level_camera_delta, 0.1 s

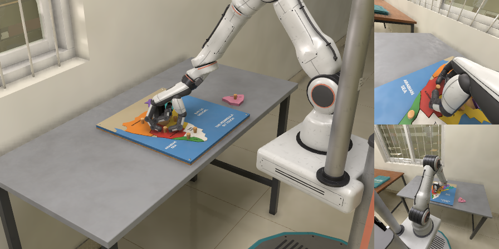R -89 851 1455, -6 95 -31, -100 -4 7, 10, tips 25 44 154, 25 87 157, 9 63 91, -14 61 80, -31 59 73. Base. Camera 870, 0 49 87, 100 1 0

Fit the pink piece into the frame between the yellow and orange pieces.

R500500500500500500503t500498500i500505500m500498511r500498506l501498505
